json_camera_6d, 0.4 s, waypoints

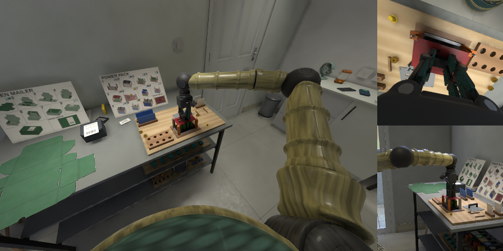R -24 -57 805, -1 74 67, -87 32 -36, 29. Camera 619, 0 -74 -67
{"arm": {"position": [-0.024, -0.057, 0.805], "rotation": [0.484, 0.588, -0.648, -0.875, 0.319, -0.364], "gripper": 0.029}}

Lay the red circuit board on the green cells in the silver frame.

{"arm": {"position": [-0.024, -0.050, 0.811], "rotation": [0.476, 0.593, -0.649, -0.879, 0.323, -0.350], "gripper": 0.000}}
